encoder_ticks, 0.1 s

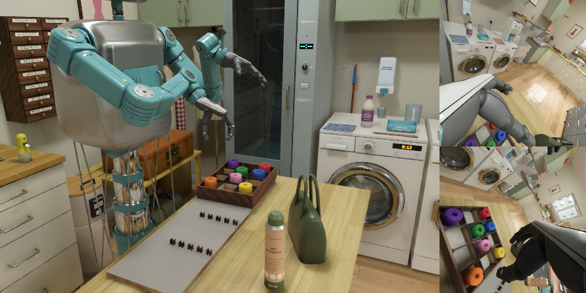R joints 63 8 -88 112 17 -105 65, 399 16 210, 16 -29 -94, 93 35 5, 59, tips 15 9 124, 21 83 126, 4 84 125. L joints 32 22 -23 143 7 -110 124, 464 165 394, 67 -59 -45, -48 -81 35, 96, tips 15 12 123, 21 -106 124, 4 -106 125. Torso joints 409. Base. Camera 922 -1004 551, -43 85 -31, 90 44 -2
2770,2141,1047,3324,2242,854,2789,59,15,9,124,21,83,126,4,84,125,2410,2294,1782,3679,2126,795,3463,96,15,12,123,21,-106,124,4,-106,125,409,0,0,2048

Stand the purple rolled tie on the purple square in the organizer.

done
